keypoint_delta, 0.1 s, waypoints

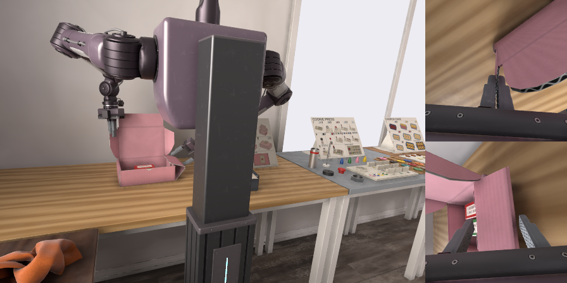R -146 373 1155, -78 60 20, 63 73 26, 70. L -450 260 1117, 7 99 -8, 96 -9 -27, 2. Base. Camera 1261, 1 23 97, 100 -6 0

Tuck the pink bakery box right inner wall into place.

R487518515492482492489497493 L501501499496500499505499497 B500500501
